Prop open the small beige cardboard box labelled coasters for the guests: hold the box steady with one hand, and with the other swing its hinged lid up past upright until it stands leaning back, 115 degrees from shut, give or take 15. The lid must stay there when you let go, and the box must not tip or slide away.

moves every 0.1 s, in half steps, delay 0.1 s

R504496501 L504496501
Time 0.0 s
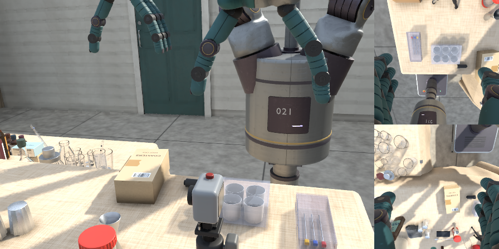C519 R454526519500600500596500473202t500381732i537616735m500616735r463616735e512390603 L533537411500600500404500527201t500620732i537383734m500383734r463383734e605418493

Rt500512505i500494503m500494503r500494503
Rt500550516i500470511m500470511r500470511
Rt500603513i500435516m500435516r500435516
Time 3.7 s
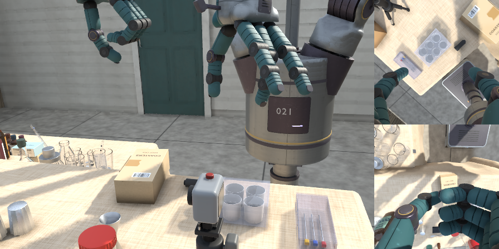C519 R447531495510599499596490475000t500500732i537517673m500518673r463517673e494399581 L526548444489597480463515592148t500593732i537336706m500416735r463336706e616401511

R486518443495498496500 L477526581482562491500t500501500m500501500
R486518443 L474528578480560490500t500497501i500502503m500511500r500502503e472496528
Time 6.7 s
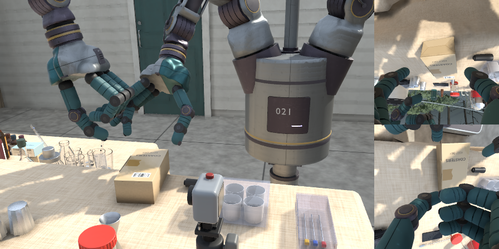C519 R441575460525596493595474482000t500500732i537517673m500518673r463517673e468430548 L470587486472581448591506460137t500585732i537336707m500419735r463336707e559425543

hold
L504496501
L504498501t500498500m500502500
R504502500 L501508496i500501501m500503500r500500499
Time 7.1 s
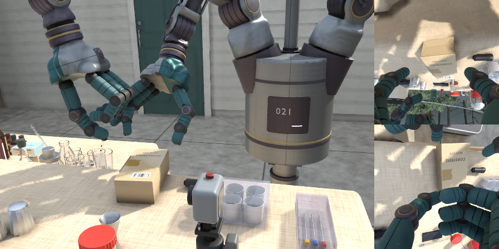C519 R441575460525596493595474482000t500500732i537517673m500518673r463517673e468430548 L470587486472581448591506460137t500584732i537336707m500419735r463336707e559425543

R503510497 L498522489t500493500i500506505m500510500r500503502
R502524494 L497536481t500496500i500499500m500503500r500499499
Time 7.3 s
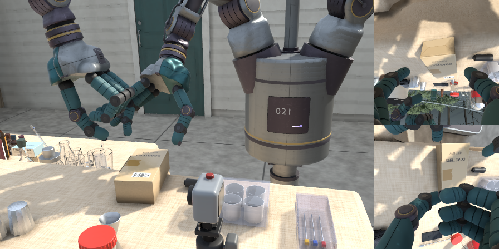C519 R441575460525596493595474482000t500500732i537517673m500518673r463517673e468431548 L470587486472581448591506460135t500584732i537336707m500420735r463337708e558425543

R501534496 L497544480t500496500m500504500
R503540497 L500550478m500502500
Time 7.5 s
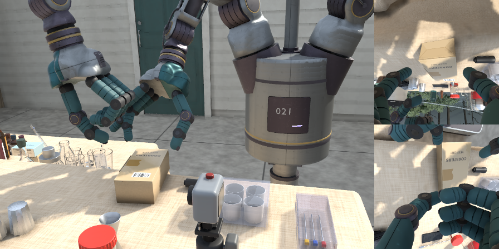C519 R441579459525596493595474482000t500500732i537517673m500518673r463517673e467434546 L469593483473581448591505460126t500580732i537338708m500425735r463342712e554431542

R506542500 L501546477t500496500m500505500
R506542500 L501536481m500505500
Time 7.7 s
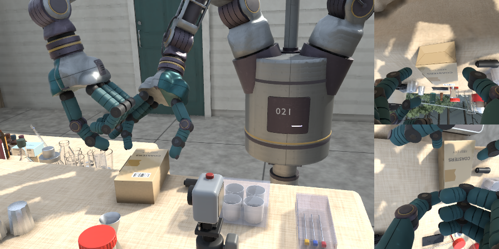C519 R441583458526596493595474481000t500500732i537517673m500518673r463517673e466435545 L469598481473581448592505460125t500579732i537336707m500426735r463339710e553433542

R506542500 L501526486t500494500m500505500
R509542499 L501510492t500501500m500502500
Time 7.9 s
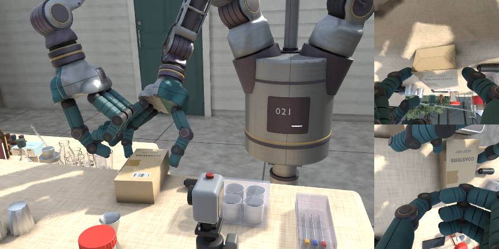C519 R442589458526596493595473481000t500500732i537517673m500518673r463517673e464439543 L469603478473581448592505460118t500577732i537336706m500430735r463339709e550438540

R509542499 Lt500495500i500505505m500510500r500501500
R511544500 Lt500501500i500500501m500502500r500497497
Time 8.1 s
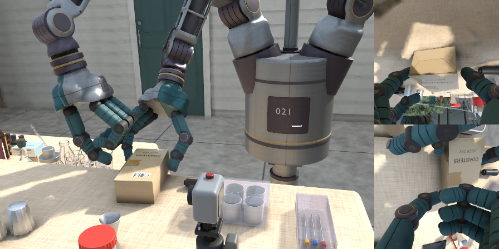C519 R442594458526596493595473482000t500500732i537517673m500518673r463517673e463442541 L468604477472581448591506460116t500576732i537336706m500431735r463339710e550438540

R511542500 Lt500495500m500505500
R513536501 Lt500491500i500498498m500504500
